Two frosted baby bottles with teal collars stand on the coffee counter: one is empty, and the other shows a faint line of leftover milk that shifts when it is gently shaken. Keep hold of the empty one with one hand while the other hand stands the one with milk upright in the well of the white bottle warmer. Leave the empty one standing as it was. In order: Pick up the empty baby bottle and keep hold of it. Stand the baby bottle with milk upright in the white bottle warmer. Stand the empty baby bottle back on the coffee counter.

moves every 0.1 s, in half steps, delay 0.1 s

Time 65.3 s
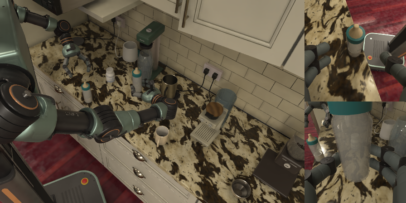C549 R494708455444524579582500558036t500473645i512527647m488526646e469662364 L418719486538567436414500449076t500547645i512454646m488454646e337635493

L506506487t500495500i500505500m500505500
L512516476
L520530461t500495500i500505500m500505500
L528542450t500495500i500505500m500505500
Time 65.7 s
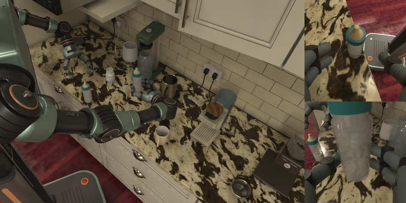C549 R494708455444524579582500558036t500473645i512527647m488526646e469662364 L419721484538567436414500449070t500544645i512457646m488457646e337639491

L530544450t500495500i500505500m500505500
L525538457502500502500t500495500i500505500m500505500
L517530468t500495500i500505500m500505500
L512522474t500495500i500505500m500505500
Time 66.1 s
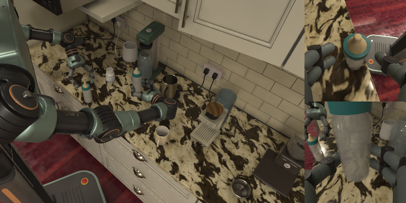C549 R494708454444524579582500558036t500473645i512527647m488526646e469662364 L425730475538567436414500449059t500538645i512462646m488462646e340655480

L506510485t500495500i500505500m500505500
L501502494t500495500i500505500m500505500
Lt500495500i500505500m500505500
Lt500495500i500505500m500505500
